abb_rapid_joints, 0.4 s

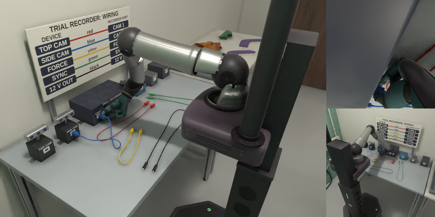R joints -9 82 -39 81 -80 -83 -137, 596 44 846, 36 93 -8, -21 0 -98, 1, tips 14 36 124, 16 58 125, 6 45 63, -10 43 56, -22 42 51. Torso joints 773. Base. Camera -123 731 1502, 42 -73 -54, -85 -52 3
MoveAbsJ [-9.5,82.2,-39.0,80.6,-79.7,-83.1,-136.7], vmax, fine, tool0;
g_MoveTo 0.6;
Set_thumb [14.4,36.0,124.1];
Set_index [15.7,58.1,125.5];
Set_middle [6.4,45.1,63.1];
Set_ring [-10.0,43.0,55.8];
Set_little [-21.8,41.6,51.1];
Set_torso [773.4];
Set_base [0.0,0.0,0.0];

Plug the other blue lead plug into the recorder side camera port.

MoveAbsJ [-9.6,82.1,-39.0,81.3,-79.5,-83.1,-137.3], vmax, fine, tool0;
g_MoveTo 0.0;
Set_thumb [17.4,53.5,118.0];
Set_index [19.2,40.6,118.2];
Set_middle [6.3,45.0,62.9];
Set_ring [-10.2,43.3,55.6];
Set_little [-21.4,41.6,51.1];
Set_base [0.2,0.0,0.0];
